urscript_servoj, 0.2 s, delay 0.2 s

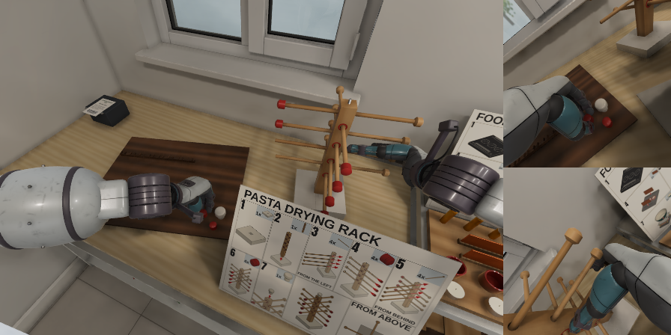R joints 82 60 -78 120 25 -46 159, 741 -138 227, 46 81 -38, 67 -59 -45, 119, tips 22 -13 152, 30 124 155, 6 130 154. L joints 49 71 -59 132 22 -63 70, 522 275 59, -1 -2 -100, -100 1 1, 12, tips 21 -41 153, 34 -74 155, 8 -73 154. Torso joints 484. Base. Head 17 48. Camera 189 23 686, 64 19 -74, 29 -96 0
servoj([1.4360, 1.0447, -1.3660, 2.0876, 0.4367, -0.8089, 2.7666]) # right
rq_move(0) # right
set_thumb([0.022, -0.013, 0.152]) # right
set_index([0.030, 0.124, 0.155]) # right
set_middle([0.006, 0.130, 0.154]) # right
servoj([0.8632, 1.2440, -1.0308, 2.3115, 0.3914, -1.0929, 1.2166]) # left
rq_move(229) # left
set_thumb([0.021, -0.041, 0.153]) # left
set_index([0.034, -0.074, 0.155]) # left
set_middle([0.008, -0.073, 0.154]) # left
set_torso([0.484])
set_base([0.000, 0.000, 0.0000])
set_head([0.2906, 0.8350])

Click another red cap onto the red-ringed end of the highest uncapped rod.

set_index([0.030, 0.129, 0.154]) # right
set_middle([0.006, 0.130, 0.155]) # right
servoj([0.9581, 1.2619, -0.8968, 2.2358, 0.8727, -0.9876, 1.2630]) # left
rq_move(254) # left
set_thumb([0.022, -0.052, 0.150]) # left
set_index([0.033, -0.069, 0.153]) # left
set_middle([0.008, -0.070, 0.153]) # left
set_base([0.000, 0.000, -0.0002])
